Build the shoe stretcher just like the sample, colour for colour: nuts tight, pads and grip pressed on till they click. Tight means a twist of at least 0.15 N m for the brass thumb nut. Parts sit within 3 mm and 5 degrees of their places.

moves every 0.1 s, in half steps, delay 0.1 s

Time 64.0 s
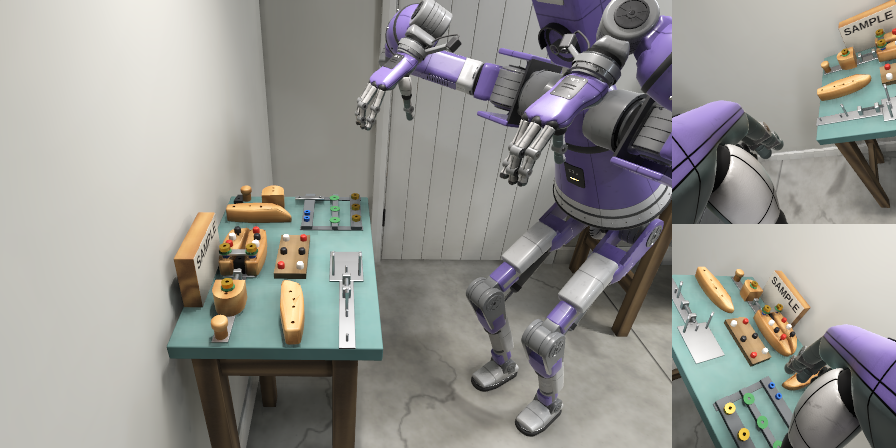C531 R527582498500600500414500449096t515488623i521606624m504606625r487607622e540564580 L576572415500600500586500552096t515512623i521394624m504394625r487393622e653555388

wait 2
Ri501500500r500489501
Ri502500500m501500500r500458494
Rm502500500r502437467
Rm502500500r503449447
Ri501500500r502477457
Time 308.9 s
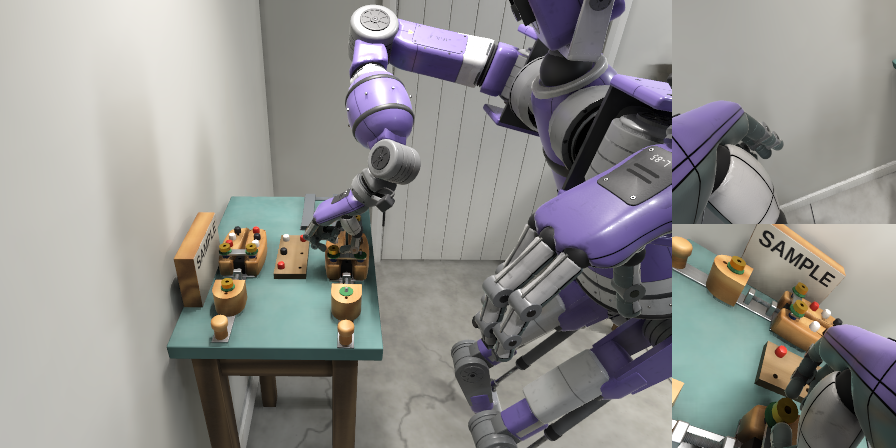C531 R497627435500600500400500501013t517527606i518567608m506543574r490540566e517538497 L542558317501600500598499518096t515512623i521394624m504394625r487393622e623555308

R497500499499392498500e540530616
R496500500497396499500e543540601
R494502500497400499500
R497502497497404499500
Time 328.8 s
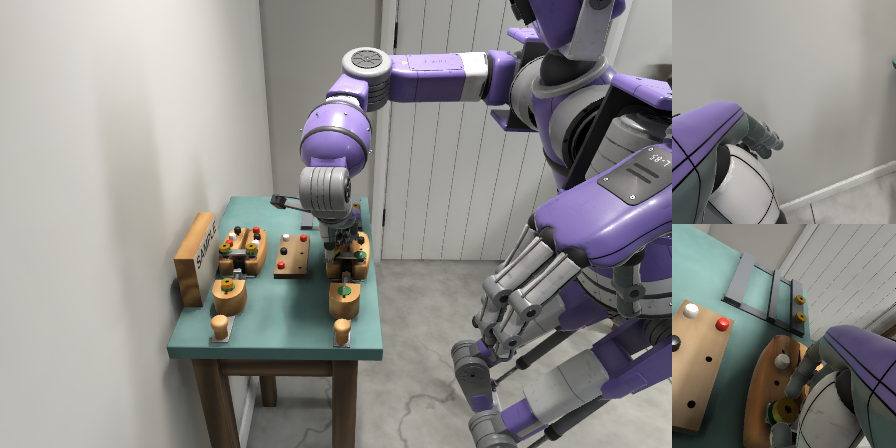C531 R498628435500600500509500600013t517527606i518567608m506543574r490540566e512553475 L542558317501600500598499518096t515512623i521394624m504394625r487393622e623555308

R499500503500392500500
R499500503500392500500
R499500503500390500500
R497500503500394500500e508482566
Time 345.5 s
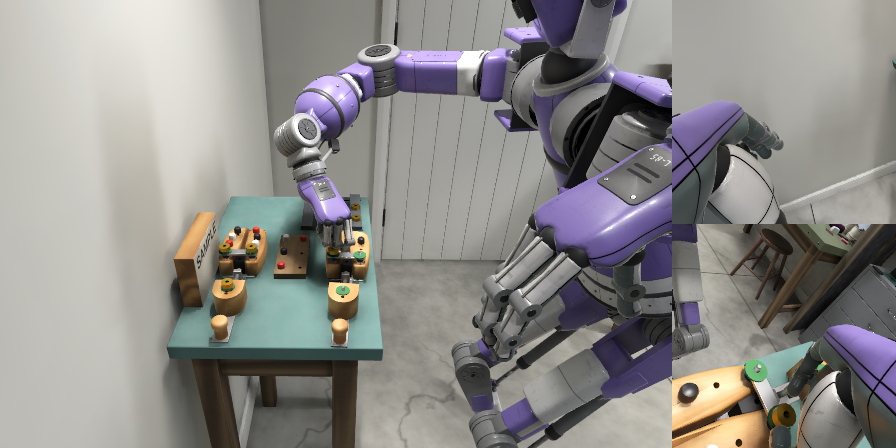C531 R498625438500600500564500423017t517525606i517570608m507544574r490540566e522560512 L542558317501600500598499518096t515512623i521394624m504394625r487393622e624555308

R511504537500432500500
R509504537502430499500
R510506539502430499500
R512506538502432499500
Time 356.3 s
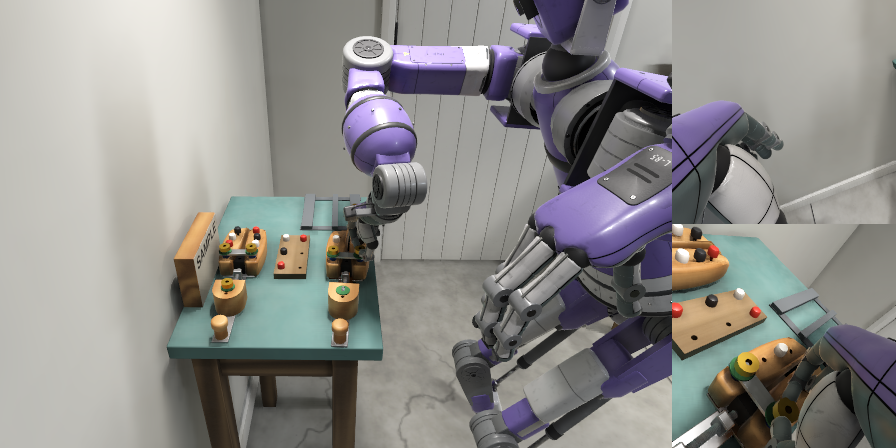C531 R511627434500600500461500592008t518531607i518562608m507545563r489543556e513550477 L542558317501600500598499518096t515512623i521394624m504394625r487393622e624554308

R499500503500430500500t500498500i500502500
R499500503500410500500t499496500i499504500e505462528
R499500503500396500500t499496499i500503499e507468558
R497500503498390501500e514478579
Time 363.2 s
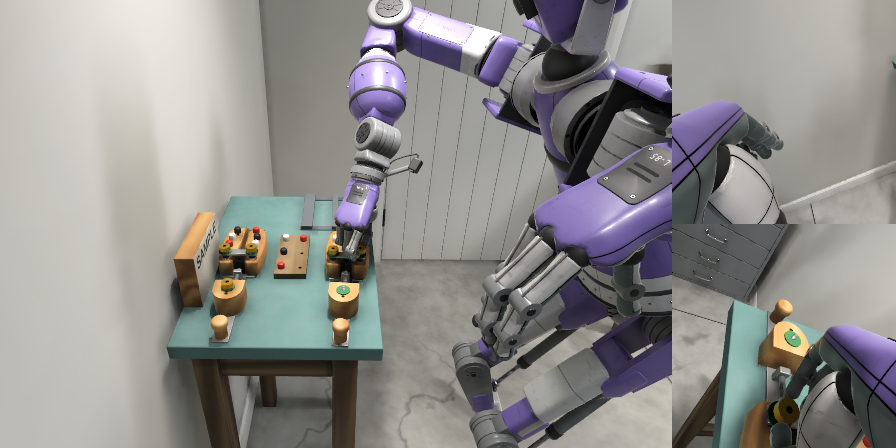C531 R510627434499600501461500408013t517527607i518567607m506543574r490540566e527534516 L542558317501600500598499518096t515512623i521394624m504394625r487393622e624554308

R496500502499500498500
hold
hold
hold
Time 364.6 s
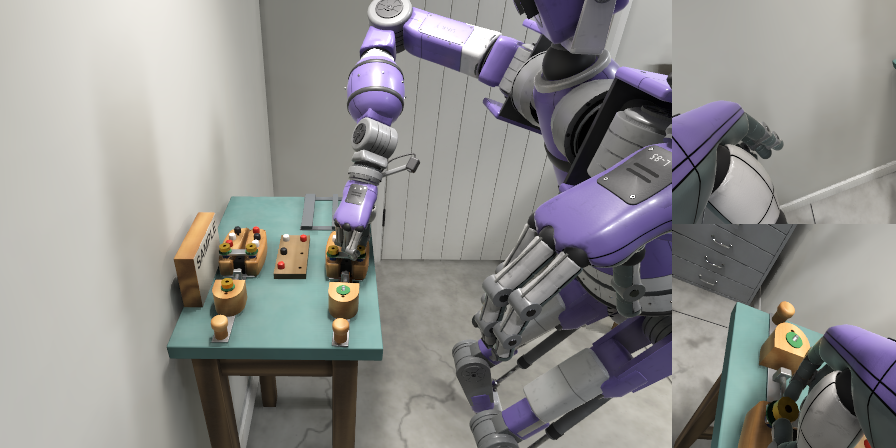C531 R509627435500600500459500409008t517530607i518563608m506543574r490540566e527537518 L542558317501600500598499518096t515512623i521394624m504394625r487393622e624554308

R502500499500514500500t501504497i501495497m500500498r500501498e507534523
R503502501500534500500t501509496i502492495m500500497r500500497
R503502501500558500500t501509496i502491495m500500497
R501500502500584500500t502509497i502490496m500500497r500500497
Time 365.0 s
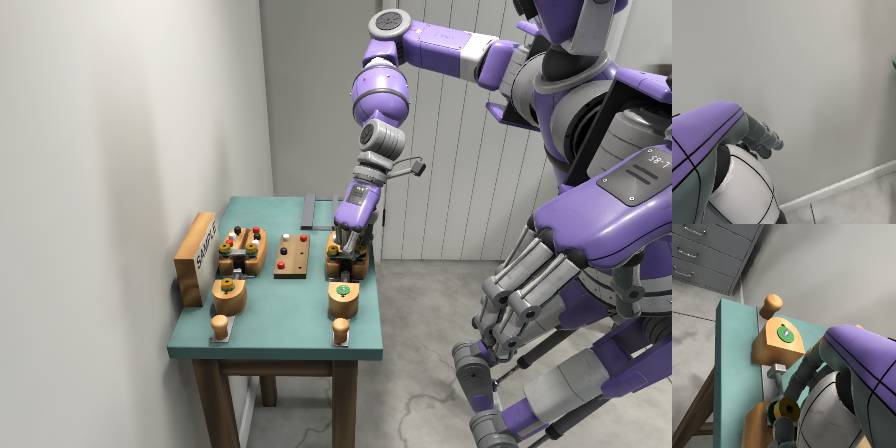C531 R510628435500600500438501422005t517532605i519561607m506543571r490540563e528547522 L542558317501600500598499518096t515512623i521394624m504394625r487393622e624554308

R502500499500602500500m500500497r500500497
R502500499501610502500m500500497e455548428
R502500499501616502500t501509496m500500497r500501497e447538401
R501500497501616502500i501490495m500500497e451534393
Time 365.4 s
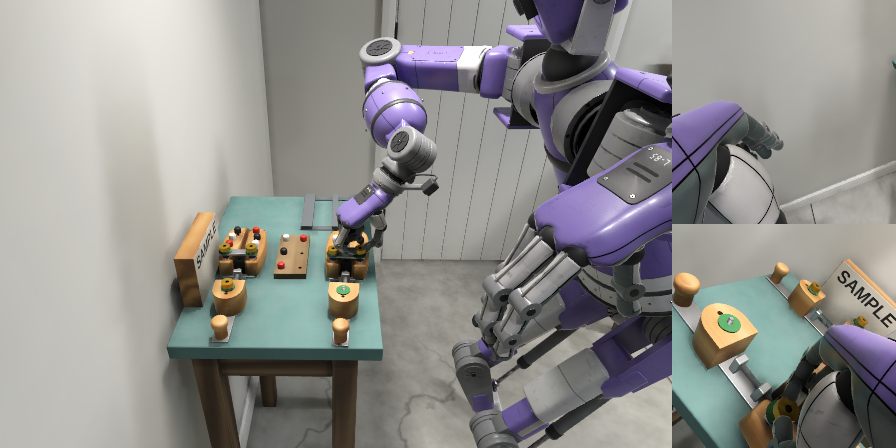C531 R510628435501600500401501489005t518532606i519561607m506543567r490540560e521559510 L542558317501600500598499518096t515512623i521394624m504394625r487393622e624554308

R501500497501612502500e458510385
R501500497503614501500m500500497r500501498e462476379
R499500498503612501500e473456390
R500500500503614501500e483442403
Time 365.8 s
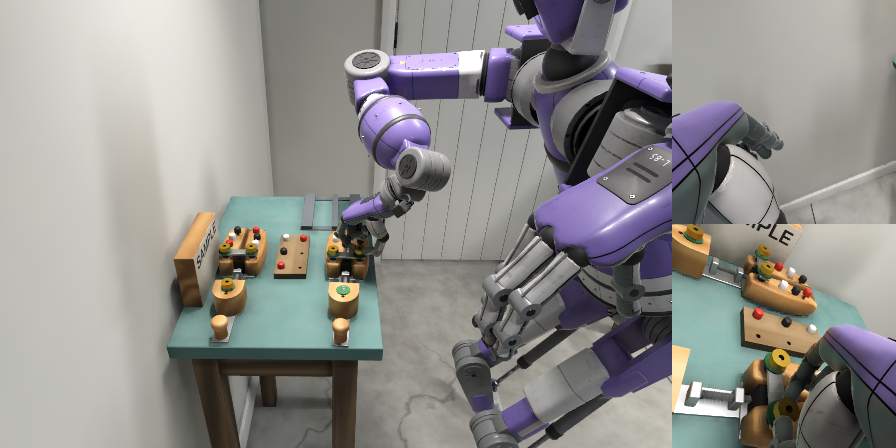C531 R510628435500600499424501565005t517532606i518561607m506543564r490542557e513557487 L542558317501600500598499518096t515512623i521394624m504394625r487393622e624554308

R500498500502616499500m500501499r500501499e493450416
R499498498502614499500e498478449
R499498498502612499500
R499500498500614500500
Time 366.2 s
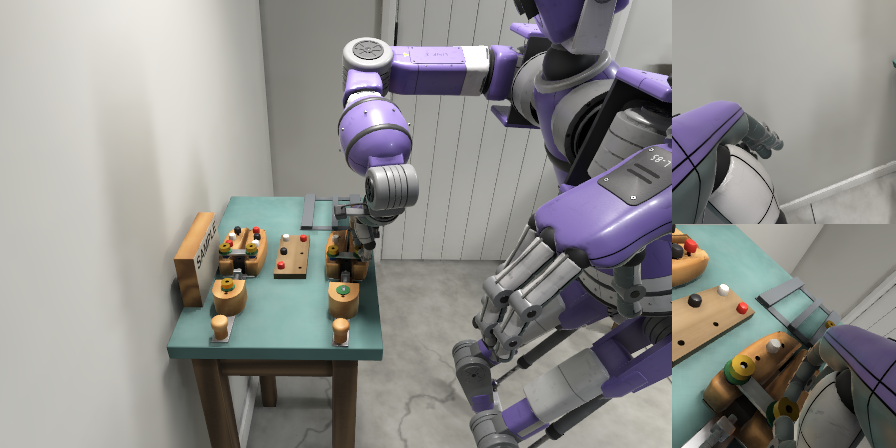C531 R511628435500600500497500600005t517532606i518561607m506544563r490543556e512552476 L542558317501600500598499518096t515512623i521394624m504394625r487393622e624554308

R499500498500608500500
R500498500502566499500
hold
R500498500500504500500
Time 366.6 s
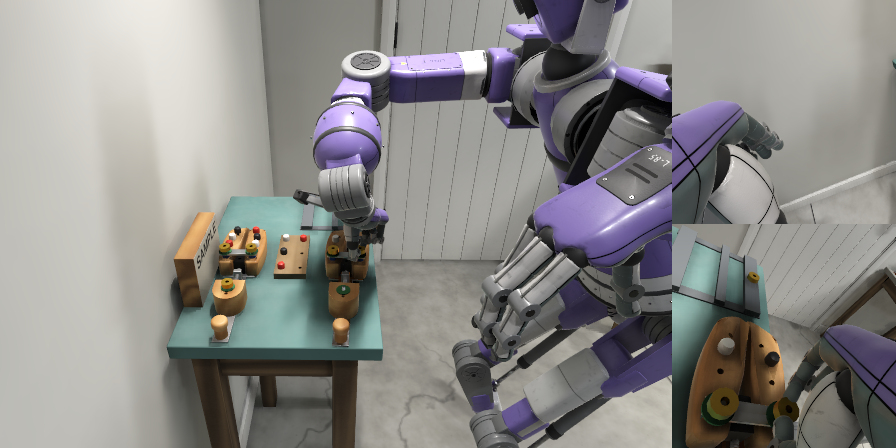C531 R511628434500600501547499588005t517532606i518561607m506544563r490543556e513556477 L542558317501600500598499518096t515512623i521394624m504394625r487393622e624554308

hold
Rt501507497i501492497m500501500
R501498502500496500500t500502499i500497499m500501500
R501498502498492501500t500499500i500501500m500499500
R501500502500486500500t500499500m500499500
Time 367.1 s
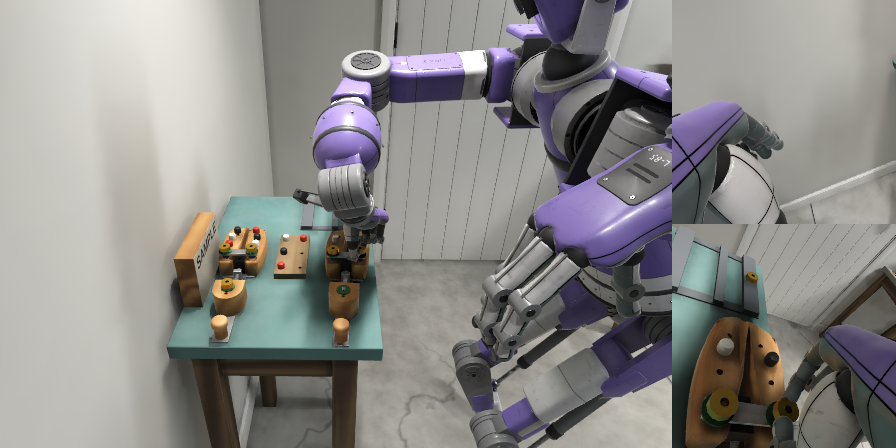C531 R511627434500600500545500589007t517532606i518562608m506545563r490543556e513556477 L542558317501600500598499518096t515512623i521394624m504394625r487393622e624554308

R503500501500478500500t500498499i500502499
R503500501500454500500t500498499i500502499e499482492
R501500502500430500500t500496500i500503500
R501500502500412500500t499497500
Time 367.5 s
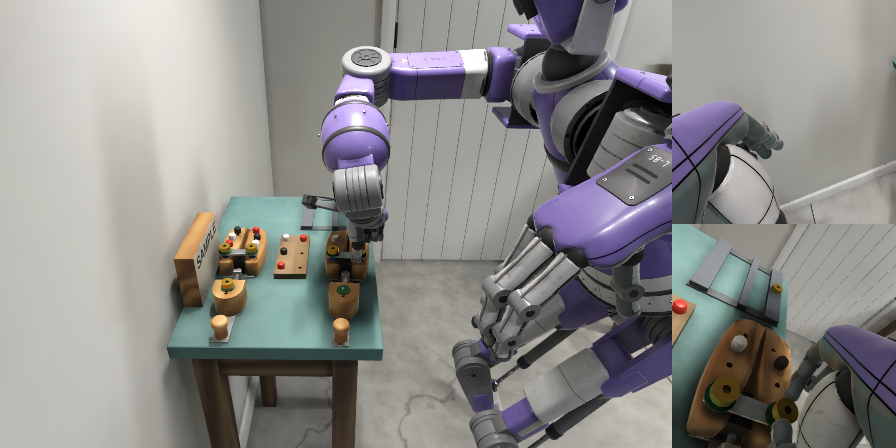C531 R511628435500600500514500599011t518528606i518564607m506544563r490543556e512553476 L542558317501600500598499518096t515512623i521394624m504394625r487393622e624554308

R499500503500396500500
R500500504500390500500m500500504r500499503
R499498503500394500500t500501500m500500506r500499505e503456527
R496498502500392500500m500499507r500499505
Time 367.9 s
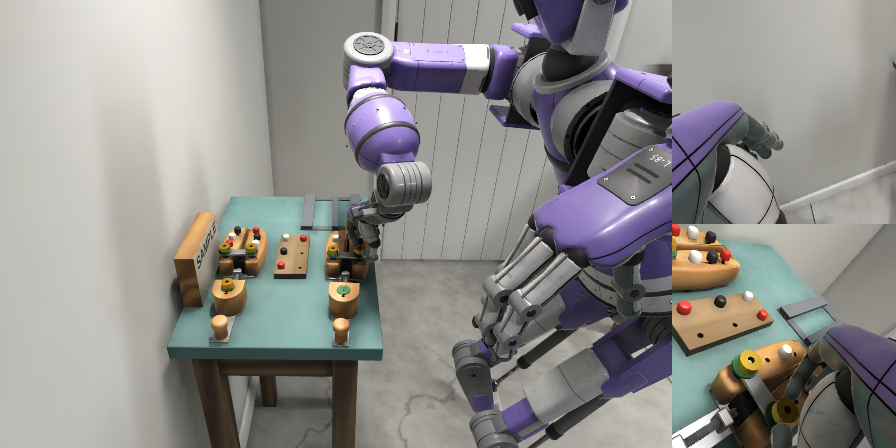C531 R511628435500600500440500580013t517527606i518566608m506544566r490542559e513546479 L542558317501600500598499518096t515512623i521394624m504394625r487393622e624554308

R496500502500392500500m500500506r500499505e507476564
R496500502500392500500m500500505r500499505
R496500502498392501500r500499504
R496500500497392499500m500500502
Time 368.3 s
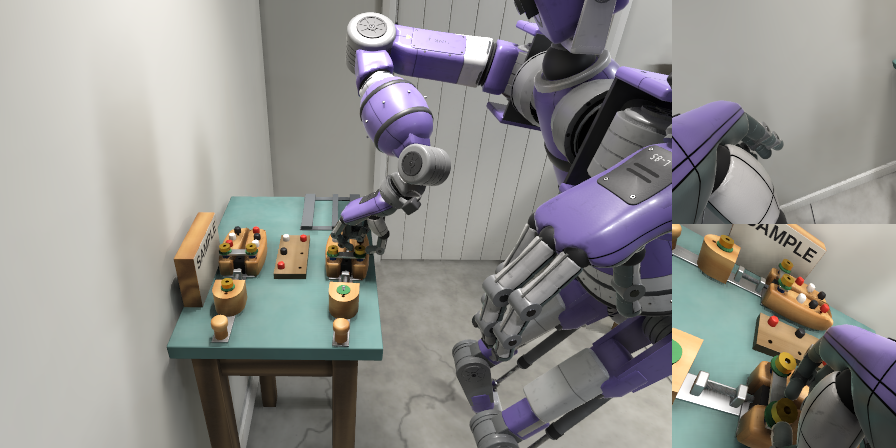C531 R510628436500600501401500512012t517528606i518566608m506543573r490541565e516540493 L542558317501600500598499517096t515512623i521394624m504394625r487393622e624554308

R497500499499394498500i499501500e539502618
R497500499499392498500e549530627
R496500502497392499500e556540613
R495500498498394501500
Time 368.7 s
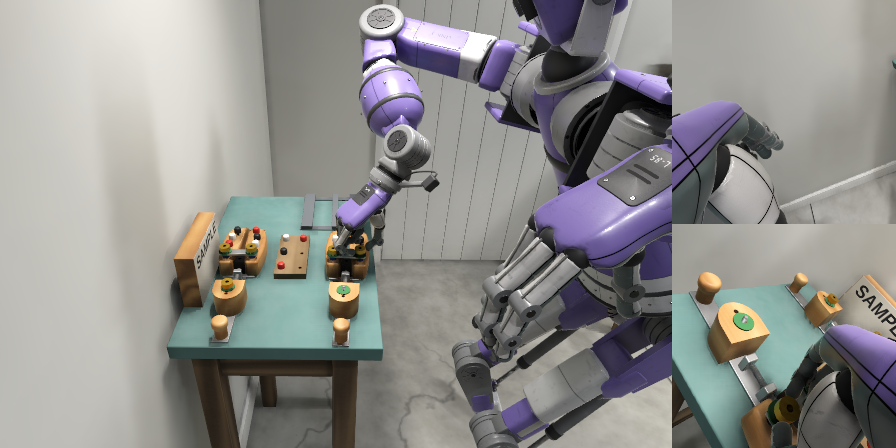C531 R510628435501600502422502437012t517528606i517567608m506543574r490541566e525542516 L542558317501600500598499518096t515512623i521394624m504394625r487393622e624554308

R497500497496400500500
R494498496496434500500
hold
hold
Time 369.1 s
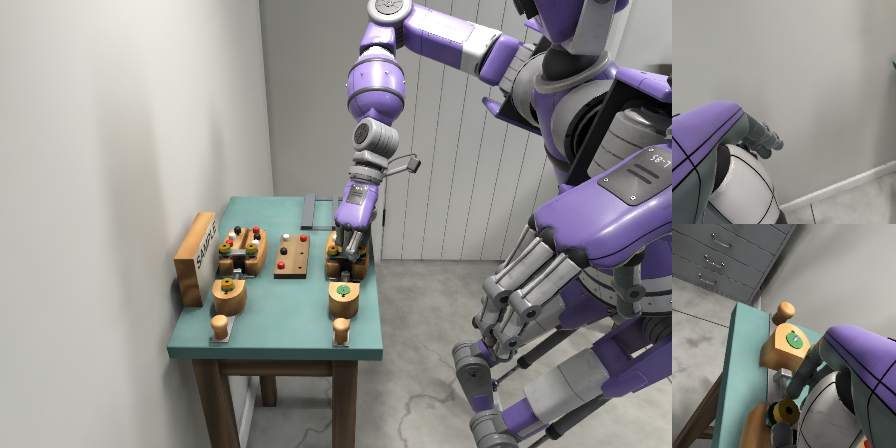C531 R510628434500600500461500408012t517528606i517567608m506543574r490541566e526533515 L542558317501600500598499518096t515512623i521394624m504394625r487393622e624554308

hold
R498500501t501502500i501498500e502504504
Rt501505500i501495500e502512510
R500500500500502500500
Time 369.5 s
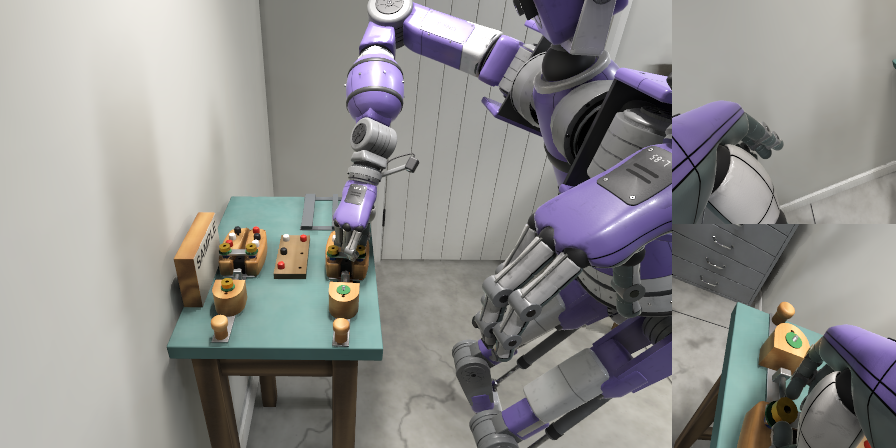C531 R509628435500600500461500408010t517529606i518565608m506543574r490541566e526534516 L542558317501600500598499518096t515512623i521394624m504394625r487393622e624554308

R498500501500504500500i500495500e503514512
R500500500500508500500t500498500i500495500e504522516
R502500499500516500500t500501499i500497499e507536523
R502502499502536499500t500506497i501494496m500500497r500500497
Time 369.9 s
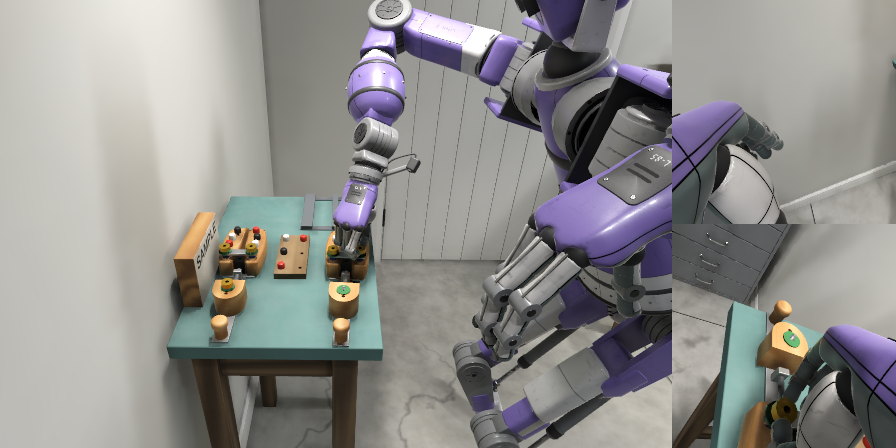C531 R509627435500600500455500411008t517529607i518561608m506543574r490541566e527539519 L542558317501600500598499518096t515512623i521394624m504394625r487393622e625554308

R503502501502558499500t501511495i502491494
R501500502500582500500m500500497
R500500500498602501500t502511496i502489496m500500497r500500497
R500498500499612503500m500500497e459554433
